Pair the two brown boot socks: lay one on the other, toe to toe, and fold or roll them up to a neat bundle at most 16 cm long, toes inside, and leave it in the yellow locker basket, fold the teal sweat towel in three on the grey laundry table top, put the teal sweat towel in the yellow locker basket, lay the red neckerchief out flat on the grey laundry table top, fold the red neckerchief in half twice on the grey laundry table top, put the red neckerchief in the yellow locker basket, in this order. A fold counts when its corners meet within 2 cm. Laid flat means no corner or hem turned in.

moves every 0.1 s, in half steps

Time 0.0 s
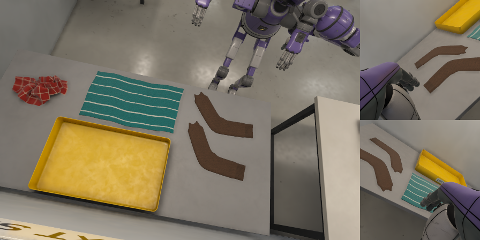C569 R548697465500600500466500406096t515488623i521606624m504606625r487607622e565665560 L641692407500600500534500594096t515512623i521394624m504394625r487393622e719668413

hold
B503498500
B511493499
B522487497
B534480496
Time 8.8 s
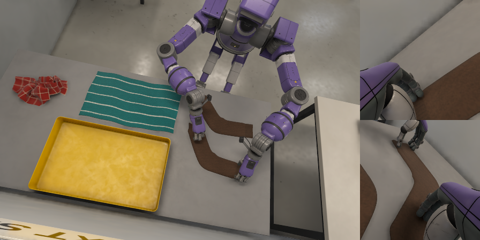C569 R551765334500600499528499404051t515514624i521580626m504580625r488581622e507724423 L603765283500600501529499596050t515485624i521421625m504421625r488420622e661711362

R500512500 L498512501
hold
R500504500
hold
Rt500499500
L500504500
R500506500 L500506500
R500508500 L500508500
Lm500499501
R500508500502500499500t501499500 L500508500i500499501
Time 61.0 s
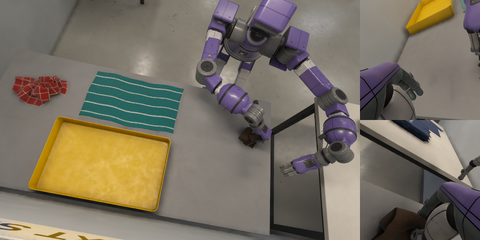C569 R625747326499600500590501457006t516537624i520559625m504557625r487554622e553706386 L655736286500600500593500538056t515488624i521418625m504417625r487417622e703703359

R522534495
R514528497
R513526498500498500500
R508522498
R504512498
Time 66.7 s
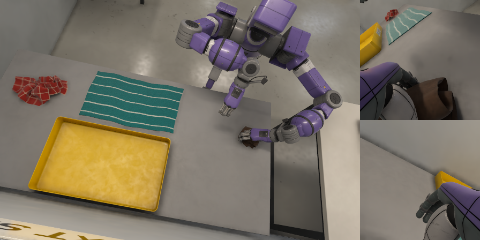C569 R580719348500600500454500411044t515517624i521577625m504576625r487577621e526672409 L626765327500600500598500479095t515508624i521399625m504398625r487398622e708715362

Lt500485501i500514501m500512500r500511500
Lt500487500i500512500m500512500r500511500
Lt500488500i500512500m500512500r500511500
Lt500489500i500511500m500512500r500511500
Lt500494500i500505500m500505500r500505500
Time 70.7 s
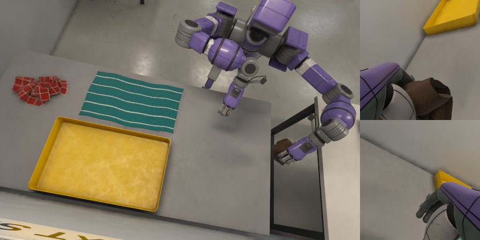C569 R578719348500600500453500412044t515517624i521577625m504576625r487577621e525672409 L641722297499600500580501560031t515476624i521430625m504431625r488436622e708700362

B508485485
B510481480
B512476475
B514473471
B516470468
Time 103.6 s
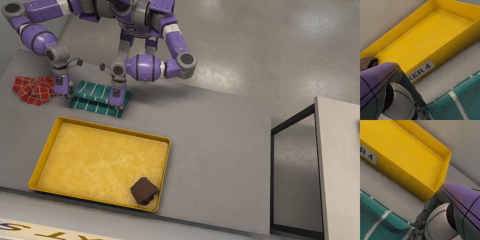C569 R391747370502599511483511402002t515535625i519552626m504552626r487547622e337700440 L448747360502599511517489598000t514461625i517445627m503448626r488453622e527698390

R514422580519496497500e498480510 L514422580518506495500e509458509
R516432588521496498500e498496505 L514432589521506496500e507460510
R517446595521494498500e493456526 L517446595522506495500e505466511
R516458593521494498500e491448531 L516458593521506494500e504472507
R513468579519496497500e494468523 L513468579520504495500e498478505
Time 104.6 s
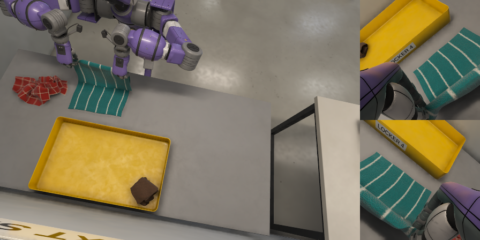C569 R397725403504593536490536407002t515535625i519552626m504552626r487547622e335689447 L453726394509593535522464591000t515461625i517445626m503449626r488453622e529687393

hold
hold
hold
hold
hold
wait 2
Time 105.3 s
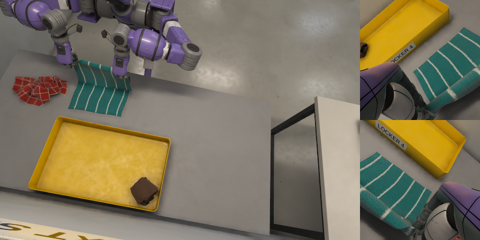C569 R397725403504593536490536407002t515535625i519552626m504552626r487547622e335689447 L453726394509593535522464591000t515461625i517445626m503449626r488453622e529687393

R498502501 L499502503
R489512505502500499500 L491512509502500499500
R480524501 L482522509
R478530466496504500500 L479528477496496502500
R483534426487506502500 L484534437488492504500
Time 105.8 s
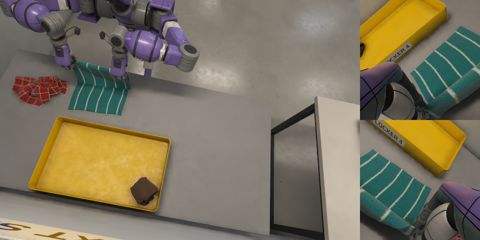C569 R394730401505594535489535407002t515535625i519552626m504552626r487547622e334692449 L450730393508594534521465591000t515461625i517445626m503449626r488453622e526688391

R486542406486506503500 L487542412486492503500
R484550403487506502500e514518466 L486548406487494502500e492526493
R484556407494506501500e516518465 L485556413494496501500e489528492
R486566411e520524461 L487568417496496502500e488538490
R489576420500502500500 L491576424500498500500e481542489
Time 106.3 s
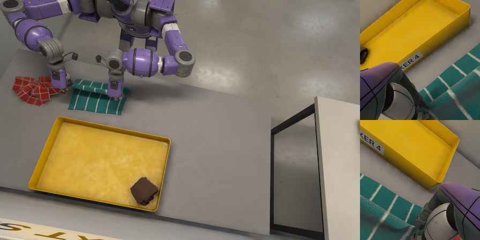C569 R390744376505596528485529406002t515535625i519552626m504552626r487547622e338698439 L446743370505596528517471594000t515461625i517445626m503449626r488453622e524696389

R491576433502502499500 L492576435504498500500e482538491
R493562454504502498500 L494562456504500500500
R497548472504500500500 L497548472504500500500
R498534483503500501500 L498534483
R500526487502500499500 L498528487502500499500
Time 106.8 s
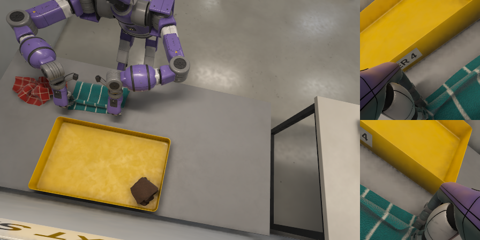C569 R388759365505594532484533407002t515535625i519552626m504552626r487547622e343704432 L445759359505594532516467593000t515461625i517445626m503449626r488453622e520704387

R498524487502500499500 L498524487502500499500
R499522489502500499500 L499522489
R499514494 L501514493
L501504497500500500500
hold
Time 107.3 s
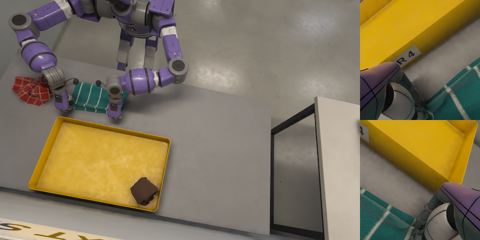C569 R388763363506594534484534407002t515535625i519552626m504552626r487547622e344706431 L445763357506594533516466593000t515461625i517445626m503449626r488453622e519707387

hold
R499498498 L499498498m501508496
R500496496t502518493i501493497m500498497r499506501 L498498496t502483493i503511496m501501498r499494501
R499496494t501500498i502512501m500511500r499516501 L499498494t501503498i503492500m501489500r499484501
R499498494t500487500i502519500m500516500r499523500 L499498494t500517499i503484499m501477501r499477500
R500498496t500484500i501520499m500519500r500516499 L499496494t499520500i501484500m500481500r500484499
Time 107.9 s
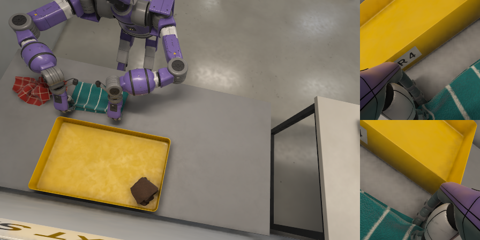C569 R388762362506594533484534407013t516533624i521562626m504561626r486562623e344706430 L445762356506594533516466593012t515465624i521438626m504438626r486438623e518706386

R500496496t499486500r501508499 Li500487499r501492499
R499496494t500494500i500505500r501506499 L498496496t500506500i500495499r501494499
R499494494t500499500m500501500 L497494495
R499476498494500501500 L500474496494500501500r500497500
R502454508486498503500 L501454506486502503500
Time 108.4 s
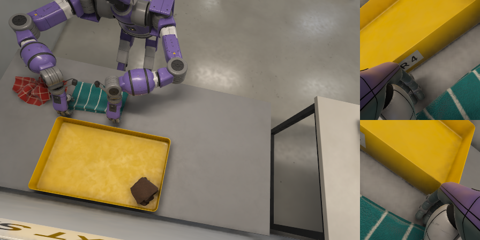C569 R388760361506595532484532407038t515520624i521574626m504573625r487574621e344705430 L444760354506595532516468593038t515480624i521427625m504427626r487426621e518705386

R512444546475494504500 L505446540476506505500
R524446582469490505500e450480570 L508448577470510506500e548470516
R530462608469488505500e450486579 L510462600470514506500e547478517
R531476614472486503500e457496578 L512476604472516507500e538484517
R526488592480488501500e470504560 L511488584480512505500
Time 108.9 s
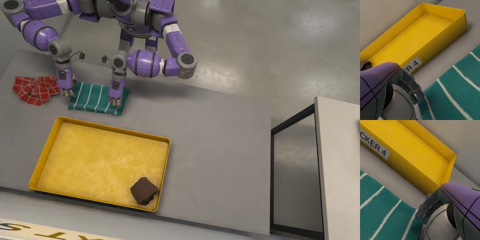C569 R393748381500600506492506401038t515520624i521574626m504573625r487574621e334702447 L446748373501600506527494596038t515480624i521427625m504427626r487426622e528699390

R518492567487490500500e483504542 L507494562488508504500
R509498536e491500522 L502498530495504503500
R504500512 L500500509
hold
hold
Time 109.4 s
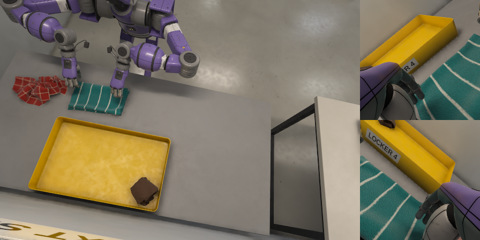C569 R396747389500600500496500400038t515520624i521574626m504573625r487574621e331702453 L447748380499600500530500595038t515480624i521427625m504427626r487426622e530699391

R499524494500498500500t500497500i500502500m500503500r500502500 L493524504501494497500t500503500i500497500m500497500r500497500
R496550488500494500500i500503500m500504500r500503500 L486550507501488497500r500496500
R495574487500492500500t500497500 L483572506501486497500r500497500
R497578486500494500500 L485576505500486500500i500499500
R500560491 L491560505
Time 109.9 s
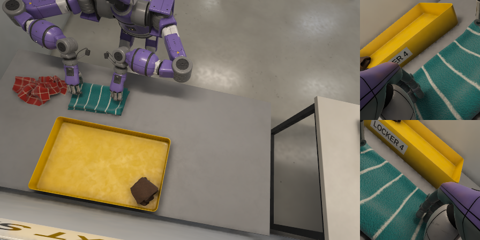C569 R395761387500600501501501400044t515517624i521577626m504577625r487577621e331708452 L444761382501600501521499598044t515483624i521424625m504424626r487423622e523707388

R501536497 L496536502500496500500
R499516503 L498516501m500499500e496502497
R499514503e498496501
Re498496501 L500512500
L501512502t501501501i500499501
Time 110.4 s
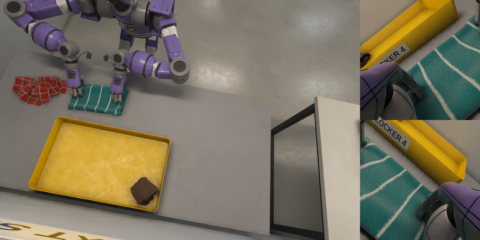C569 R396764386500600499501499400044t516517624i521576625m504577625r487577621e331709452 L443764382500600500519500598044t514483624i521424625m504424625r487423621e521708387

R498512501502500499500i500501500m501500501
Li500498501
Rt499503500i500497500m501498500r500498500 Lt501498500i500502500m501502500r500503500
R498510501t499505500i500495500m500495500r500495500 L500510500t501495500i500506500m500504500r500505500
L500508500502502499500
R498508501i500495500m500496500r500496500 Lt501495500i500506500m500504501r500505500
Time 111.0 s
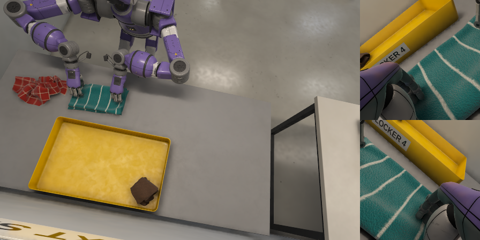C569 R396764386500600499501499400039t516519624i521573625m504573625r487573621e331709452 L443764382500600500520500598038t515480625i521427626m504427625r487427622e521708387

Rt499504500i500495500m500496500r500496500 Lt500495500i500507500m500504501r500505500
Rt499504500i500495500m500496500r500496500 L503508501t500495499i500507499m500505500r500505500
R498508501t500505500i500495500m500496501r500496500 Lt500494500i500508500m500505500r500505500
Ri500494500m500496501r500496500 Lt500494500i500507500m500505500r500505500
Rt500506500i500494500m500495500r500496500 L501508502i500507500m500505500r500505500
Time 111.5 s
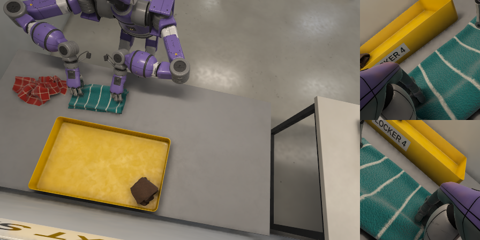C569 R395764386500600499501499400033t515521625i521568626m504569625r487568621e331709452 L443764382500600500520500598030t515477625i521433626m504432625r487433622e521708387

Ri500493500m500494500r500496500 Lt500496499i500509499m500505500r500505500
R499508503t499506500i500493500m500494500r500496500 Lt500498499i500506499m500505500r500505500
Rt499507500i500492500m500495500r500496500 Li500503499m500505500r500505500
Rt499508499i500491499m500494499r500496500 L503508501m500506500r500506500
R498508501t499503499i500491499m500494500r500496500 Lm500506500r500506500
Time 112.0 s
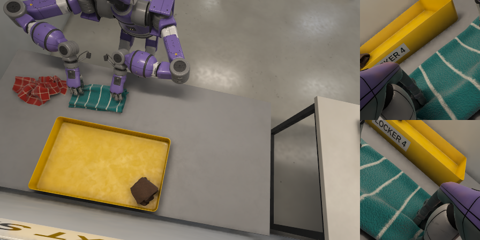C569 R396764386500600499501499400022t516524625i521560627m504562626r487561621e331709452 L443764382500600500520500598024t515478625i521438626m504439626r487441622e521708387

Ri500490499m500494500r500496500 Lm500506500r500506500
Ri500491499m500494500r500496500 L501508502i500502500m500502499
Ri499491497m500493499r500496500 Lt501488498i500507498m501504498
Ri499495499m500493499r500496500 Lt502478495i500512496m501506497
Rt500505499m500498499r500495500 Lt503472492i499515495m501508497
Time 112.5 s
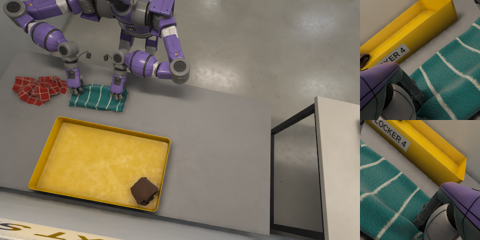C569 R396764386500600499501499400016t515523625i521552626m504557626r487555621e331709452 L443764382500600500520500598019t515476624i521441625m504442625r487446622e521708387

Rt500514497i499492497m500497498r500492500 Lt502476492m500508497r500502499
Rt501523494i499487495m501494497r500494500 Lt503478493i499511496
Rt502528491i498483493m501492496 Li500512496m500507498r501503499
Rt502526492 Lt503478493m501507498r501503500
Rt502526492i497484493m500492497 Lt503478492i499513495m501508497r500504500
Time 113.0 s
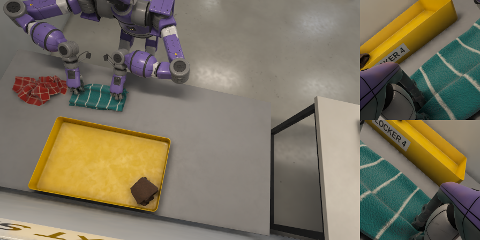C569 R395764386500600499501499400009t516528624i523549625m504554625r487549622e331709452 L443764382500600500520500598008t515469624i521445625m504445625r487447622e521708387

R499502503m500492497 L503502501t503477492i499514495m500509497r500505499
R499482503t501527491m500491497 L503484501t503476492
R498456501t502527491i498484493 L504458498
R498422496498500501500m501492497 L504420494498500501500t502475491i498514494m501509496r501503499
R499400489t502527491 L503398487496500500500i498515494m501510496e509438504
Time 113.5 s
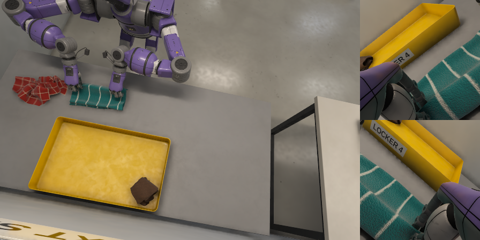C569 R395755386500600500501500400006t516529624i521549625m504551625r487548622e331706452 L444755381500600500520500598007t515468624i521446625m504447625r487450622e522704388

R502392472494502501500 L504392469494500501500e513436509
R504396455491504500500m501492496 L505396448492502502500t503475491e520446512
R507410438488506499500t502528490 L507410429489504501500t503474491i498516494e523464515
R509418426485506501500 L509420415486506503500e525472514
R510426419483506502500 L508426409484506504500t503473490m501510495
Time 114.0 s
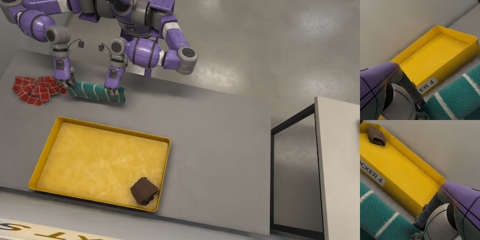C569 R397729373500600491497491400006t516530625i521549625m505552625r487548622e335696444 L445729367498600491523509597005t515468624i518447626m503448626r488451622e527691391

R509432417483506502500e531472455 L508430404482506505500i502516493m501511495
R502444411480506501500e529480460 L502444402480506505500
R497454401478504500500e528486463 L498454394479504506500t501473490i499516493
R491474394476502501500 L491474390478502505500t499472490i493514494
R486486388474502502500 L484488385474500506500i495515494
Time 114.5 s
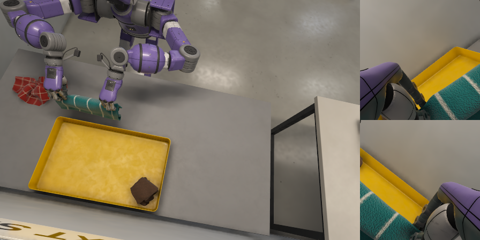C569 R397715347498597474493474404005t516530625i521549625m505552626r487548622e344691433 L445715339494597475526526593001t516465624i517448626m502452625r488453621e527689391

R482500388474502502500 L482500386474500506500i502517493m503508496e472522485
R480504385472502503500e531520464 L480504385473498509500t502474490i502518493m503509496e467520483
R479512387470502502500e531526464 L481510387471498508500e462528483
R479518387468502503500e533536463 L479520387469500509500e458536483
R481532391466502504500e536548461 L480532389466500508500t499473489e457544486
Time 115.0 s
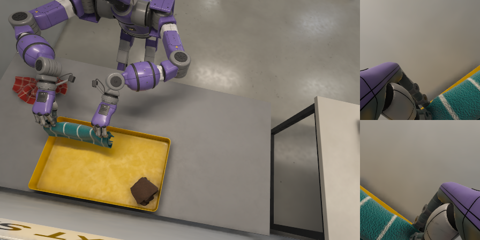C569 R392715320496589454492454411005t515530624i521549625m505552626r487548622e352697422 L440715311489589456523546586000t519466625i526450626m505451626r488453621e518696387

R482542393462502504500e543558460 L481542391464498509500t499472489
R482552397461502502500 L480552398462498510500
R483554405461500502500 L482554406462498510500
R488546428469500505500 L484546429470500506500
R493536452478500505500 L489536452478500505500
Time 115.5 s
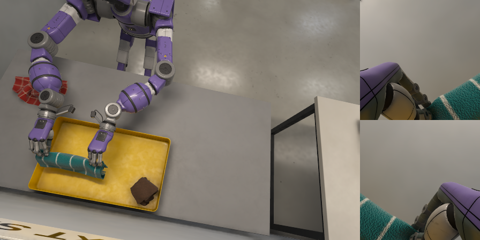C569 R387726290492569428493427432005t515530624i521549625m505552626r487548622e367713412 L435726281483569430517572567000t519465625i526450626m505451626r488453621e502711384

R498518479487500502500 L494518479
R499510494 L496510496495500503500
hold
L498502501
hold
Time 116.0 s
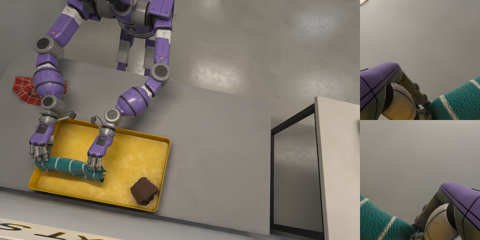C569 R386728287492565424494424435005t515530624i521549625m505552626r487548622e370717411 L435728279482565426515576563000t519465625i526450626m505451626r488453621e499715385

R501508502502500499500 L499508503502502499500
R503524505504500498500 L498526505504502498500
R505542515514500497500 L499542516514502497500
R508552534529500496500e473476509 L503552537530502494500e526484498
R510556555545498495500e463458515 L507554555544502489500e535466498
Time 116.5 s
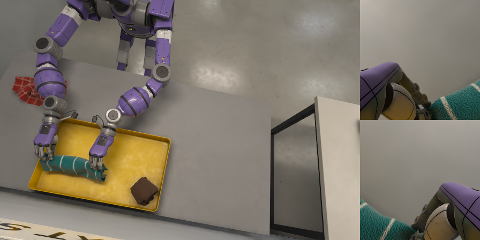C569 R388735289493571430492429430005t515530624i521549625m505552626r487548622e368716412 L434735281482571432517571569000t519465625i526450626m505451626r488453621e501715385

R511550566552498496500 L511550566549502486500e533462499
R514550571555496494500m500491496 L511548571553504485500
R516552575556496496500 L513552574555504485500
R513554570554496495500 L511554571551502485500
R513556561550496497500 L511556562547502487500
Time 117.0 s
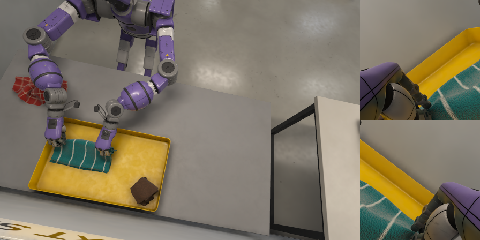C569 R391752311498596473492473404004t515529625i521547624m505550625r487547621e361708415 L438752303493596474526527593000t519466625i526451625m505452626r488453621e508708384

R509552545539498498500m500492496 L508552543538502490500
R506542521523498497500 L504540521521502494500
R500530504511500499500t503529490e511504495 L500530504510500497500
R498524496504500500500e512502492 L498524496505500497500
R497518495 L500520496
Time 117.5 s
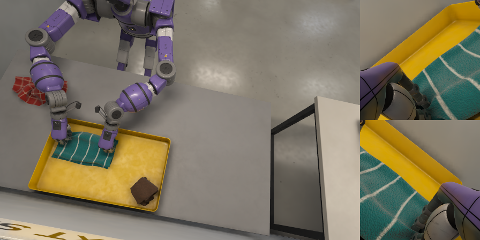C569 R393762317500600492493492401004t515529625i521546624m504549625r487547621e363709414 L439761309498600492528508596000t518466625i526452625m505453626r488453621e505710384

hold
L501512497
hold
R499510498
hold
R499514498t502526492i499490496m500496498r500502501 L501516497t499475490i494511495m499505497r499498501
R499518498t501511497i500506501m499508500r500508501 L501522497498500501500t498491496i496499499m498491500r499492501
R499520498t500494500i500522502m499520502r500524501 L504524498t497509499i497481501m499479501r499476501
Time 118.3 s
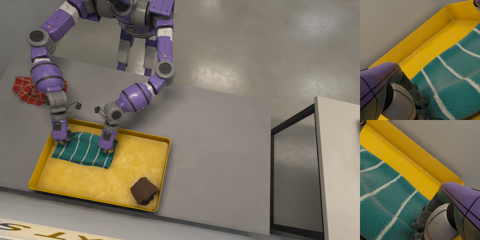C569 R392762317500600492493492401005t515529625i522548625m504551625r487549622e364710414 L439762309497600492528508596000t516466625i522449626m504452625r487450622e505711384

R500518500t499488499i500524501m500523501r499528501 L505524497t499516500i499478501m500475502r499475500
R500516500t500486499i499521499m501519500r501522499 L504520498t499519500i498476499m501480500r501482500e503500501
R499514503t500485500i499519498m501516499r501513498 L504516503t498520501i498480498m501482499r501492499
R499512507t500485501i498515498m500512500r501507498 L505516506t498521501i498485498m501486499
R499512507t500485501i499511499m500509500r500501500 L505514506t498520501i499491499m501489500
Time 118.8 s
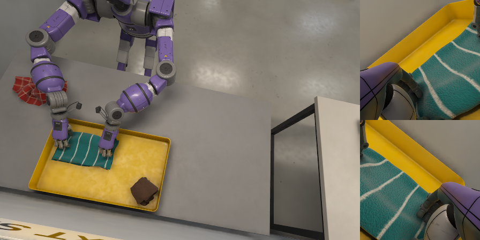C569 R393763317500600492493492401036t515525623i521576624m505576624r488579621e363710414 L439763309497600492528509596034t516473622i520423624m504424624r487425622e506710384

R499512507t501485501r500497501 L504514507t498521501i500496500m500494500
R499512507t501493502i500503501m500505501r500499501 L504514507t499510502i501497501m500494501r500499500
R499512507t501507500i501494501m500498500r500497500 L504514507t500494501i501505501m499502501
R499512507t501517498i501488501m500494500 L504514507t501482498i501512500m499506500
R499512507t502522495i500484499m500491499 L503514505t502477495i500516499m500509499
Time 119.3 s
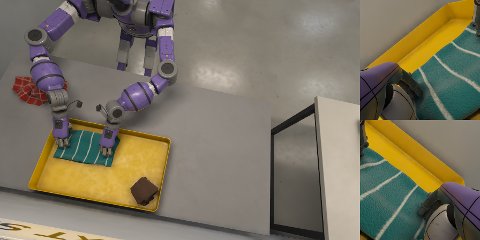C569 R393763320500600492493492401038t515526623i521579625m505580624r488577621e362710415 L440763312497600492528508596038t514474623i520422625m504419625r487424621e508710385

R498510505r500498500 L504514503m500507499
R498508505t501507499i500493499m500495500r500496500 L504510504t501493499m500506500r500503500
R498506505t499498502i500497500r500495500 L504508507t500502502i500503500r500505500
R499506507t499494503i500499501 L504508507t499506503i500501500m500503500r500505500
R499506507t499494502r500496500 L503508505t499507503r500504500
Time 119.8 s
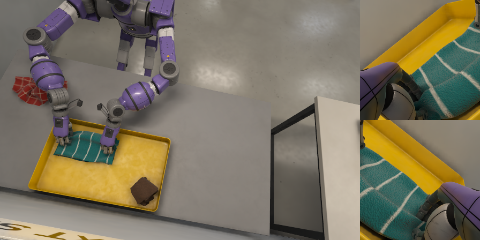C569 R393763321500600492493492401019t516539621i520571625m505574624r488572621e360710416 L440763313497600491528509595018t516460621i520429624m504425624r488428621e509711385

R498496505t499494502i501500500 L504498503502498499500t499508503i501500501m500502501
R497478499503500501500t499494502m499498501r500497500 L502480499504498498500t499508503i501499501m500501501
R498450496504502500500t499494502i500501500 L501450497506498499500t499507502r500502500
R500416496506506499500 L500416496506494499500t499503501m500502500r500502500e487452497
R501398506504508500500t500490501r500504500 L495400507504494498500t500509501i500501500m500503500r500498500e488440499
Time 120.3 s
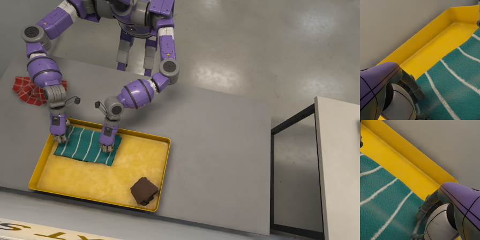C569 R393753321500600495491495401026t515531624i521572625m504572625r488568621e360705416 L441754313498600495526505596026t515469624i521428625m504427625r488432621e509705385

R498396523503508501500t500487501i500504501m500503500r500508500 L487396522502498499500t500513500i500496500m500498500r500493500
R490418534501502502500i500504500 L475418531500514500500t500511500r500493500
R484448535502490499500e467474528 L464446531502536499500i500497500
R480466535502480499500e463480532 L457468531504550498500
R476472537503476501500e463492532 L452472529502556499500
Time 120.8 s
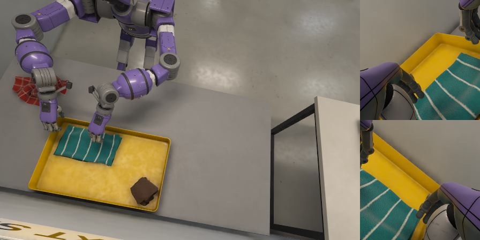C569 R390734329500600496495496400042t515518625i521576625m504575625r488576621e354695421 L433735320499600497546503589041t515481624i521425625m504425625r488424621e508697385

R478470536502476499500e466494531 L452470529502556499500
R478476536504476500500 L455474530502556499500
R477472534504478500500 L455472530502556499500
R478470536504476498500 L455472530502556499500
R478474536502476499500 L453474531502556499500
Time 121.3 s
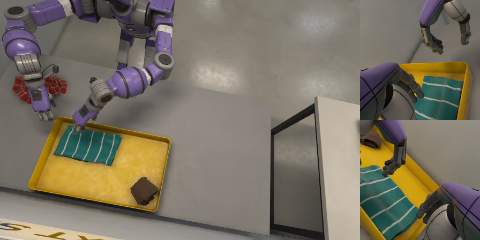C569 R384727339500600499517498402042t515518625i521576625m504575625r488576621e346694429 L421727329499600499584502554042t515481624i521425625m504425625r488424621e500696384

R479474533503478501500 L455474530501554497500
R481476530503482501500 L462478526501546497500
R485482523503486501500 L471482519500536500500
R491490513502490499500 L483490511500522500500
R497496504502496499500 L493496504
